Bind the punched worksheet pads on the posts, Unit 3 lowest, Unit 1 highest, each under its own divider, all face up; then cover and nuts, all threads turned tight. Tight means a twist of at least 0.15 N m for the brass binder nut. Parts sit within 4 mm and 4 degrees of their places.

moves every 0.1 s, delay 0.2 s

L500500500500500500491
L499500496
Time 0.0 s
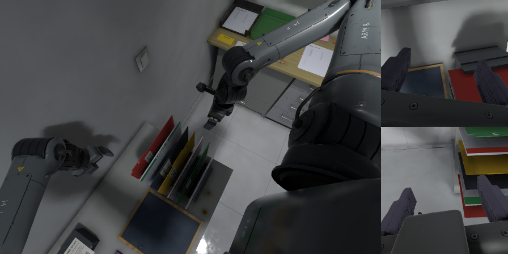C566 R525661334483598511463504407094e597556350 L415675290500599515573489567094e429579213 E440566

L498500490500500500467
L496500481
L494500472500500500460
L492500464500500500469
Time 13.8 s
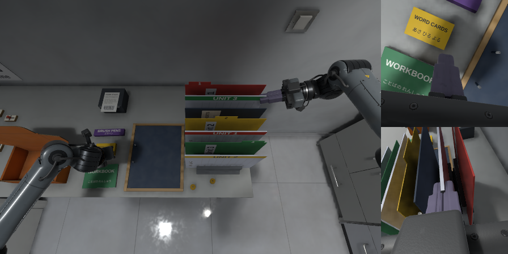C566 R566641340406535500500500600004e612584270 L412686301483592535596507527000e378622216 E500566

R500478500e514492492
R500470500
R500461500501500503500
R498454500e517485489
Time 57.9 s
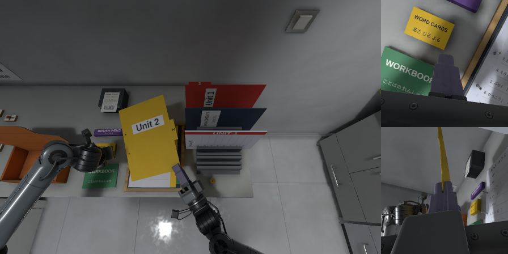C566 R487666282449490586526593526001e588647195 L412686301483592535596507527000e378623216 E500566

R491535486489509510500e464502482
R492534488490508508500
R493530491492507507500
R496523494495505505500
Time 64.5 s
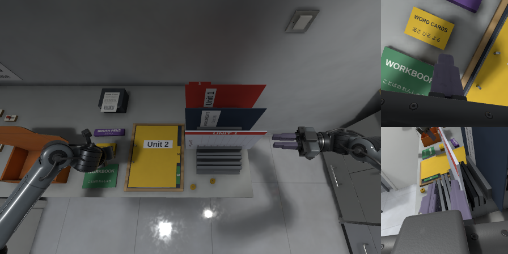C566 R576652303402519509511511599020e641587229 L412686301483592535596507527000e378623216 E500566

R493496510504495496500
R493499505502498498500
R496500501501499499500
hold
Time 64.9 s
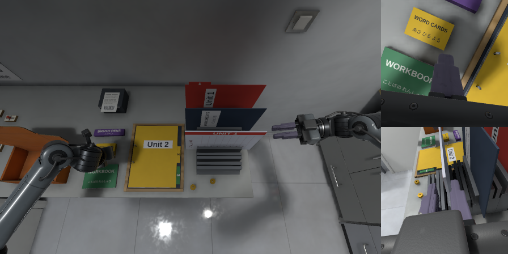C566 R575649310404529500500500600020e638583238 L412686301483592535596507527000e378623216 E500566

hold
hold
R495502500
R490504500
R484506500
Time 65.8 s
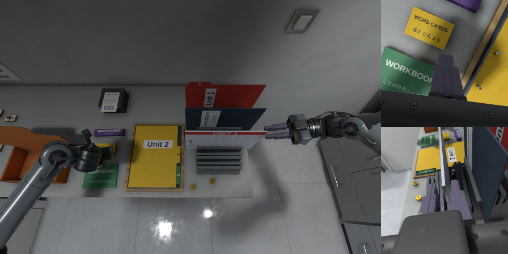C566 R568651310404529500500500600020e637585240 L412686301483592535596507527000e378623216 E500566

hold
R500500500
R500500500500500500480
hold
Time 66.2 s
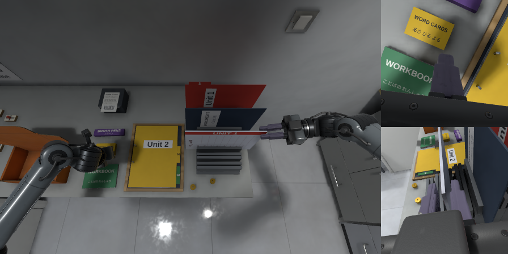C566 R565652310404529500500500600020e637586240 L412686301483592535596507527000e378623216 E500566

hold
hold
hold
hold
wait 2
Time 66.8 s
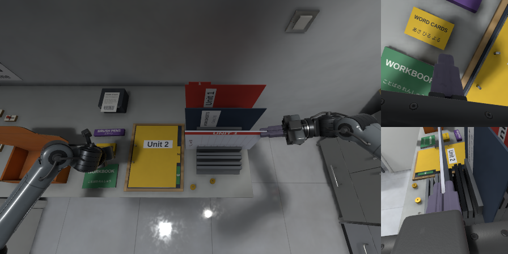C566 R565652310404529500500500600004e637586240 L412686301483592535596507527000e378623216 E500566

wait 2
R500495500
R500488500e504492498
R500478500500500501500e506488495
R501470500
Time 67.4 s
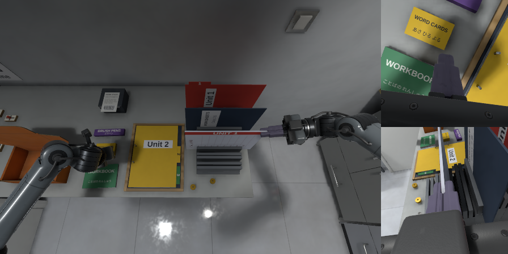C566 R565651310405530500500500600004e637586240 L412686301483592535596507527000e379623216 E500566

R500461500500500502500
R498458500499500503500
R489471498495503505500
R477489495491506508500
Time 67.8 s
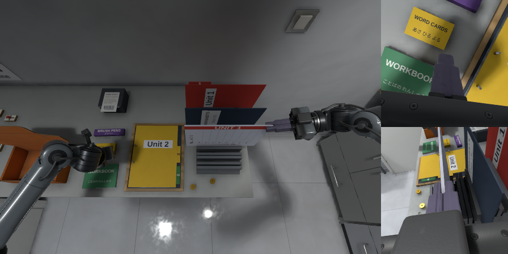C566 R565636310405530500500500600004e640579236 L412686301484592535596507527000e378623216 E500566

R470505492488508510500
R468512492487509510500
R468516493487509510500
R468519493487509510500
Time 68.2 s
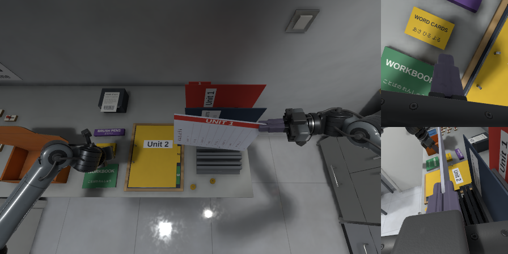C566 R555633308402520506509515598004e642582232 L412686301483592535596507527000e378623216 E500566

R468521492486509510500
R468522491486509509500
R468522491487509509500e491523501
R469522492487509510500
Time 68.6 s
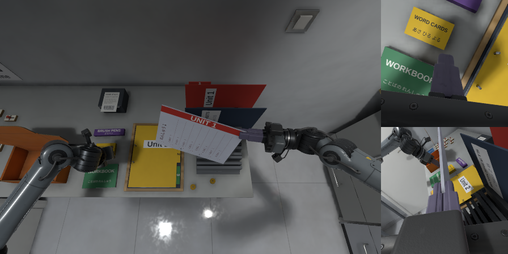C566 R541642305402510517520537591004e640591230 L412686301483592535596507527000e379623216 E500566

R469523491487509510500
R469523490487509510500
R470523490487509510500
R472523490488510509500
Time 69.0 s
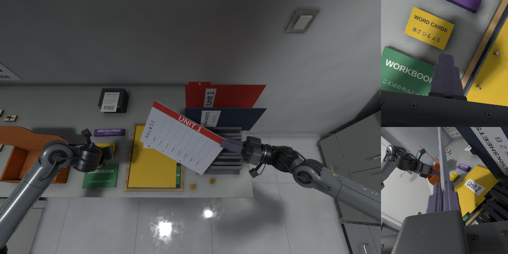C566 R527652301405502531526557578004e635602229 L412686301483592535596507527000e379623216 E500566

R472522488488510509500
R473521487489511510500
R474519488490511510500
R475518488490511510500e475529486
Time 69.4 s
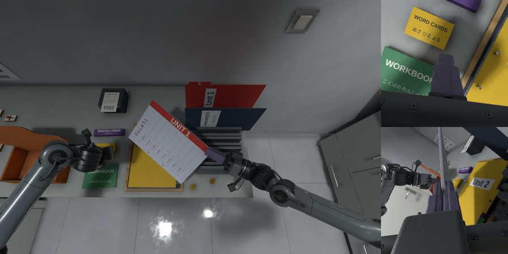C566 R514662296412497546529574560004e627617226 L413686301483592535596507527000e379623216 E500566

R477517487490512510500e474528484
R477516486490512509500
R478515486491512509500
R479514487492513510500
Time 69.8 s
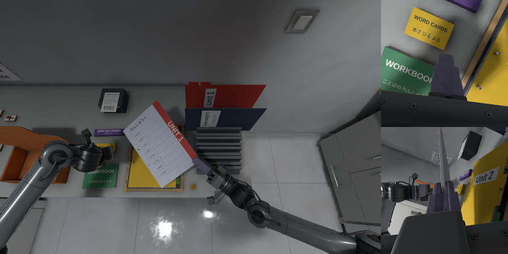C566 R505670291421495562529585544004e616630219 L412686301483592535596507527000e378623216 E500566

R479513486492513510500
R480513485492513509500
R481513486492513509500
R481513486492513509500
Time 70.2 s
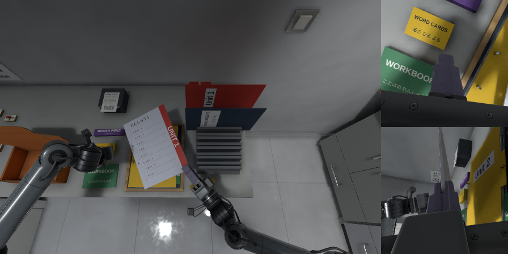C566 R494677284439496579524594523004e601642207 L412686301483592535596507527000e379623216 E500566

R481514485493513509500
R482515485493513509500
R484516486494512509500
R487517489495510507500
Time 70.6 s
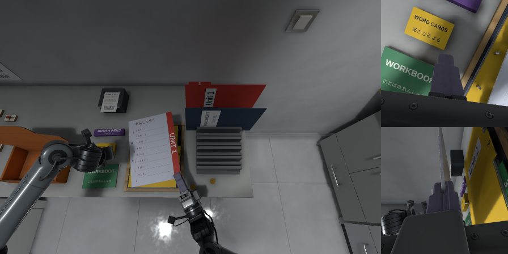C566 R486684278458500591515599506004e581648194 L412686301483592535596507527000e379623216 E500566

R491515492496506505500
R495512496498503503500
R499506499e491500502
Re497501504
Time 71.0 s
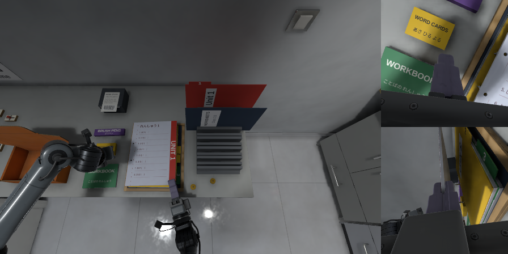C566 R481691273470506595506600496004e564649186 L412686301483592535596507527000e379623216 E500566

R500499501501500501500
R500499500502500501500
hold
hold
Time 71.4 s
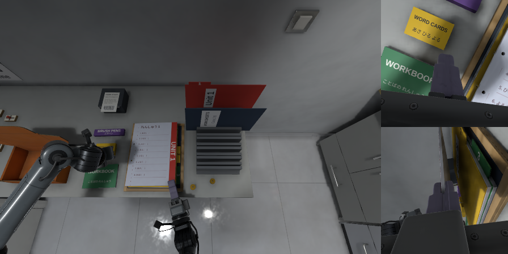C566 R481693273471506595506600495004e562649186 L412686301483592535596507527000e378623216 E500566

hold
hold
R500499501502500501500
hold
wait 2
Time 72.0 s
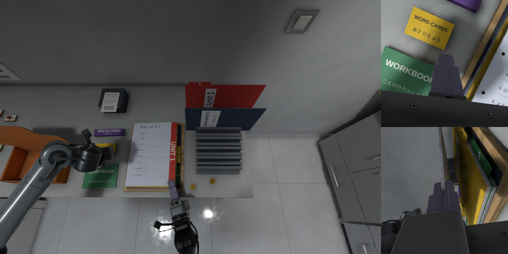C566 R481693273471505595506600497004e562649186 L412686301483592535596507527000e378623216 E500566

R500501500
R500504500
R500505500501501501500
R500505500
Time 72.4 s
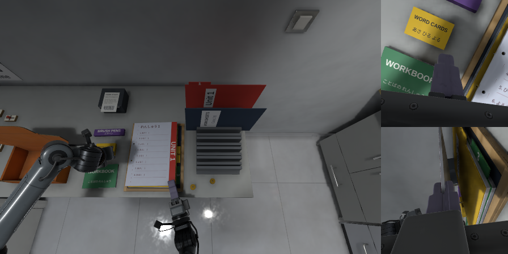C566 R481693273471505595506600497004e561649186 L412686301483592535596507527000e378623216 E500566

R500505500
R500506500
R500506500
R500507500501500500500
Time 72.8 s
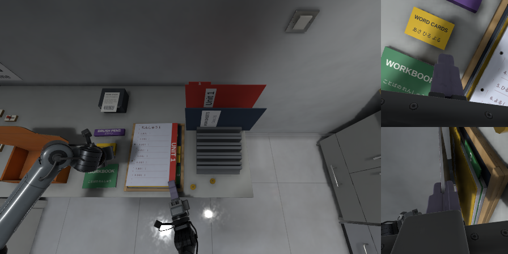C566 R481696273471504596505600497004e559649186 L412686301483592535596507527000e379623216 E500566

R500508501503500499500
R500509501505500498500
R500505500
R500501500
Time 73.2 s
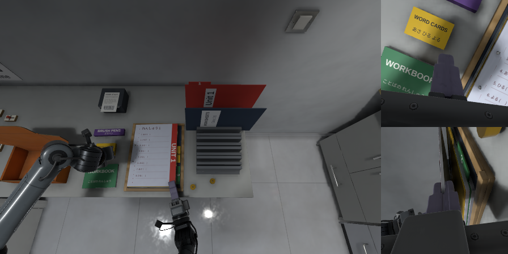C566 R481700273471503596507600499004e556649187 L412686301483592535596507527000e378623216 E500566

hold
hold
R500499500500500500510
R500499500500500500505
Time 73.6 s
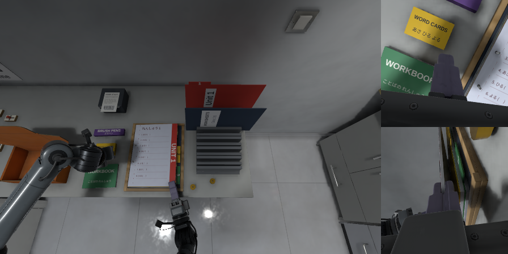C566 R481701273471502596508600501004e554649188 L413686301483592535596507527000e378623216 E500566

R500500500500500500500
hold
hold
hold
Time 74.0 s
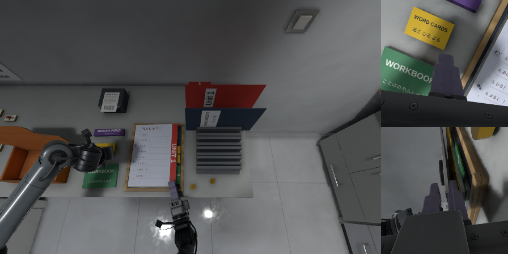C566 R481701273471502596508600500014e555649187 L412686301483592535596507527000e378623216 E500566

R501500499
R506500497
R511500494
R515500491
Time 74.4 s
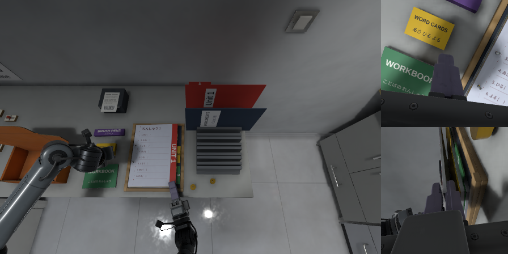C566 R481701273471502596508600500009e555649187 L412686301483592535596507527000e378623216 E500566

R517499491
R518499491e519500496
R518496492501499499505
R521488498503497497500
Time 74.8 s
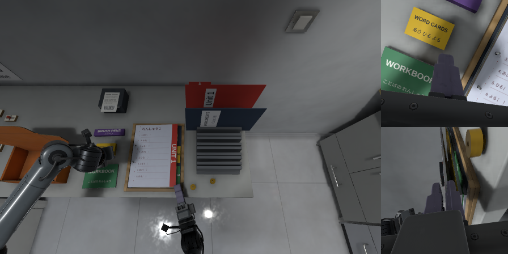C566 R488701269471502596508600500009e561649185 L412686301483592535596507527000e379623216 E500566

R526481504506494495506
R530476511508492492500
R533473515510490490509
R533472516511489490500
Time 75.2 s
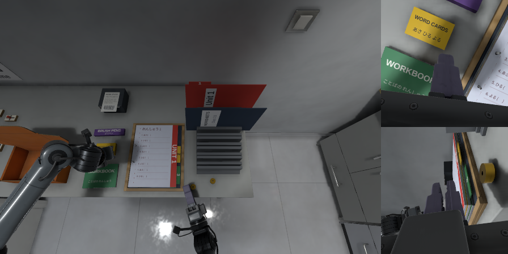C566 R497696269466499594512599505009e575648185 L412686301483592535596507527000e379623216 E500566

R533473516510489490500
R533474517510489490500e552477527
R534475517511489490500e548473528
R536476518511489490500
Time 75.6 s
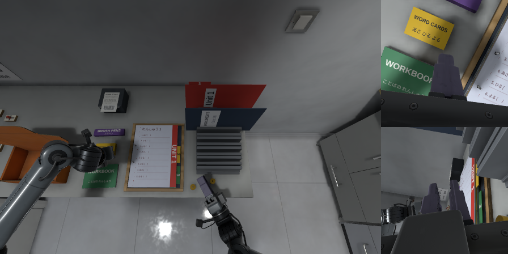C566 R513682276449492586527593525018e601642194 L412686301484592535596507527000e378623216 E500566

R537477517511489490503
R539478517511489490500
R541479517510489490500
R542480518510489491500
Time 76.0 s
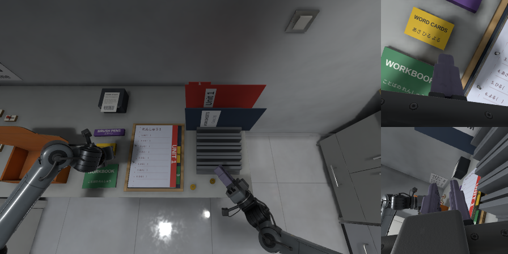C566 R529672284434487574535582545018e621628205 L412686301484592535596507527000e378623216 E500566

R542481519510489491500
R541482521510490490500
R540482522510490490500
R538482523511489490500
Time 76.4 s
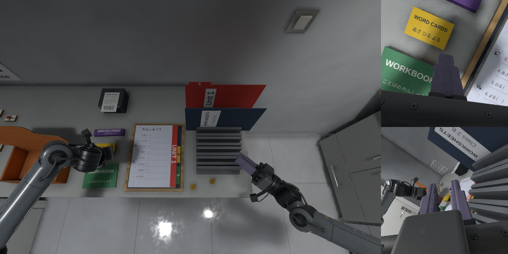C566 R548663292421488560537569563021e634612212 L412686301484592535596507527000e378623216 E500566

R535482525511489490500
R531482528510489490500
R527482529510489490500
R522481531510489490500
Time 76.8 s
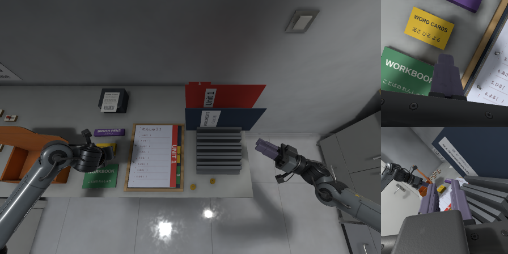C566 R564655303411493544535551579021e639601217 L412686301483592535596507527000e378623216 E500566

R518481533510489490500
R515482534511489490500
R512482535511489490500
R509481536510489490500
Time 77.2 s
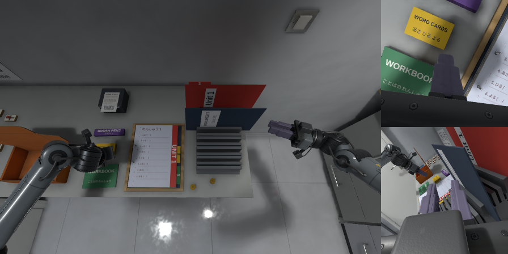C566 R574646317404501528526533591021e639595227 L412686301483592535596507527000e378623216 E500566

R506480537510489490500
R503480539510490490500
R501481539510490490500
R497484535510490490500
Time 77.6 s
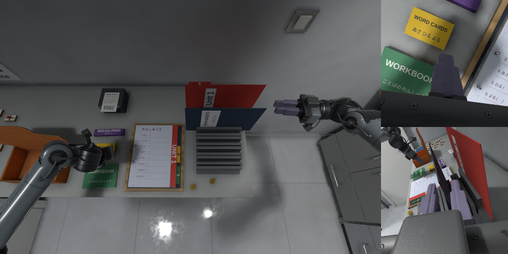C566 R578638333401512512514515598021e633589245 L413686301483592535596507527000e378623216 E500566

R493487530508492492500
R490492521505495495500
R490497511503497497500
R494500504
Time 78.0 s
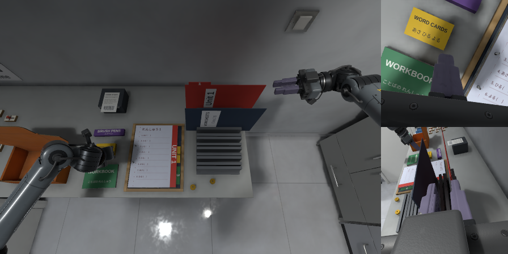C566 R576631348403524501501500600021e620581264 L412686301483592535596507527000e378623216 E500566

hold
hold
hold
hold
hold
